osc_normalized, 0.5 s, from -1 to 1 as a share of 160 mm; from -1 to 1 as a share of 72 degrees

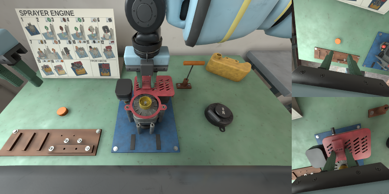R 462 -2 126, 0 0 -100, 1 -100 0, 30. L 414 320 187, 0 0 -100, 0 -100 0, 44. Base. Head 0 54. Camera 212 0 398, 58 0 -81, 0 -100 0

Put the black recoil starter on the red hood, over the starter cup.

[-0.003, -0.013, 0.025, 0.000, 0.000, 0.000, 0.18, 0.000, 0.000, 0.000, 0.000, 0.000, 0.000, 0.20, 0.000, 0.000, 0.000, 0.000, 0.000]
